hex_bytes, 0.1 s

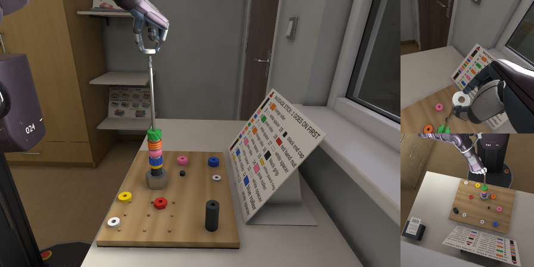R -119 49 599, -19 92 34, 87 0 50, 12, tips 13 21 105, 13 56 105, 6 36 56, -8 35 50, -18 33 46. Base. Camera 472, 1 41 91, 100 -2 0

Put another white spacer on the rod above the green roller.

7E2801840800800800FFF800800800800800800800800800800800800800800800800800800
